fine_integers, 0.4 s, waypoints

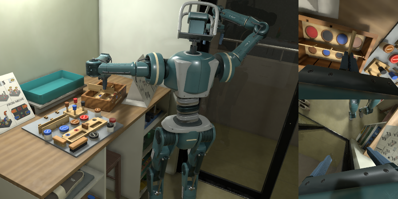R 319 -268 472, 0 0 -100, 0 100 0, 110. L 395 444 136, 0 0 -100, -86 51 0, 4. Base. Camera -1299 623 869, 87 -26 -43, -25 -97 7
31866,-26755,47157,2,31408,17,11000,39468,44450,13565,-15525,27282,-7,384,0,0,0

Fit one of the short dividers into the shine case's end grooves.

31858,-26750,47159,-3,31407,17,11000,39463,44719,13233,-15292,26863,528,0,5,0,-1
